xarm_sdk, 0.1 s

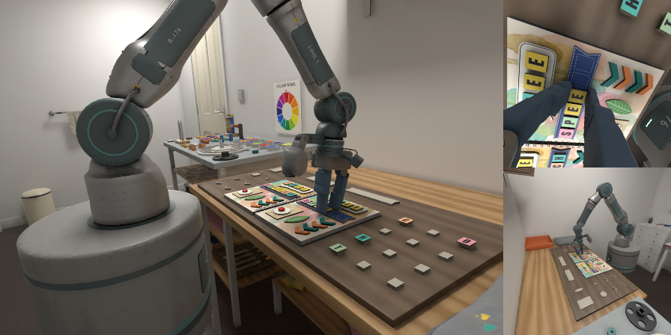R 472 27 41, -16 -5 -99, -94 -30 16, 28. Camera 186 -606 319, 17 96 -23, 98 -19 -7
arm.set_servo_cartesian([472.3, 27.2, 41.5, 170.5, 0.1, -72.3])
arm.set_gripper_position(261)

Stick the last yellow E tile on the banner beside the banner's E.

arm.set_servo_cartesian([472.7, 28.0, 49.2, 170.4, 0.1, -72.3])
arm.set_gripper_position(267)
